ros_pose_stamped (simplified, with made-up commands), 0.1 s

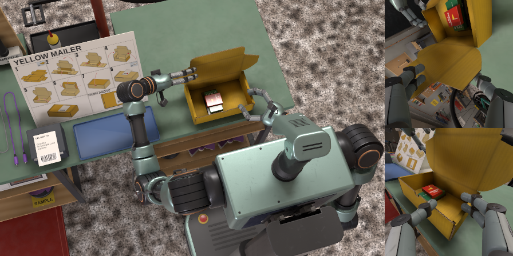R 423 -88 921, 77 59 -25, 63 -75 18, 46, tips 0 -32 145, 12 31 147, -12 31 147. L 540 123 1013, 29 -82 -49, 43 57 -70, 92, tips 0 55 146, 12 -54 147, -12 -54 147. Base. Camera -186 351 2583, 31 -12 -94, -27 -96 4
right_pose: {position: {x: 0.4225, y: -0.0880, z: 0.9214}, orientation: {x: -0.722, y: -0.323, z: -0.596, w: 0.140}}
right_gripper: {position: 0.0457}
right_thumb: {thumb_x: 0.0000, thumb_y: -0.0317, thumb_z: 0.1454}
right_index: {index_x: 0.0115, index_y: 0.0308, index_z: 0.1466}
right_middle: {middle_x: -0.0115, middle_y: 0.0314, middle_z: 0.1467}
left_pose: {position: {x: 0.5398, y: 0.1232, z: 1.0131}, orientation: {x: 0.128, y: 0.853, z: -0.446, w: 0.240}}
left_gripper: {position: 0.0918}
left_thumb: {thumb_x: 0.0000, thumb_y: 0.0551, thumb_z: 0.1457}
left_index: {index_x: 0.0115, index_y: -0.0538, index_z: 0.1467}
left_middle: {middle_x: -0.0115, middle_y: -0.0537, middle_z: 0.1467}
base: {forward: 0.0000, left: 0.0000, turn_left: 0.000}

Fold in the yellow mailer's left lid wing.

right_pose: {position: {x: 0.4211, y: -0.0886, z: 0.9097}, orientation: {x: -0.728, y: -0.328, z: -0.587, w: 0.139}}
right_gripper: {position: 0.0464}
right_thumb: {thumb_x: 0.0000, thumb_y: -0.0334, thumb_z: 0.1462}
right_index: {index_x: 0.0115, index_y: 0.0307, index_z: 0.1465}
right_middle: {middle_x: -0.0115, middle_y: 0.0302, middle_z: 0.1472}
left_pose: {position: {x: 0.5404, y: 0.1221, z: 1.0150}, orientation: {x: 0.091, y: 0.873, z: -0.443, w: 0.182}}
left_gripper: {position: 0.0920}
left_thumb: {thumb_x: 0.0000, thumb_y: 0.0549, thumb_z: 0.1456}
left_index: {index_x: 0.0115, index_y: -0.0538, index_z: 0.1466}
left_middle: {middle_x: -0.0115, middle_y: -0.0537, middle_z: 0.1466}
